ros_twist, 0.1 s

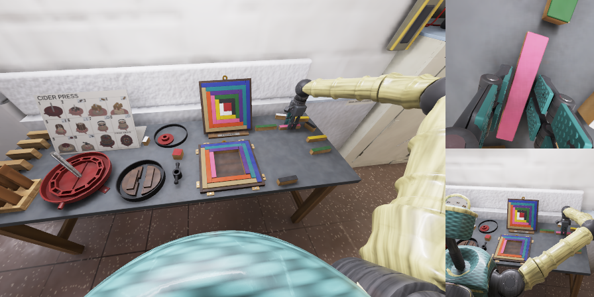R 833 -521 741, 0 0 -100, 100 -1 0, 30. Base. Camera 129 -12 1348, 68 -9 -73, -13 -99 0

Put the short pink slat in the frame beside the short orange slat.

twist: {linear: {x: -0.005, y: -0.002, z: -0.002}, angular: {x: -0.04, y: 0.01, z: 0.00}}
gripper: {position: 0.027}
cmd_vel: {linear: {x: 0.000, y: 0.000}, angular: {z: 0.00}}
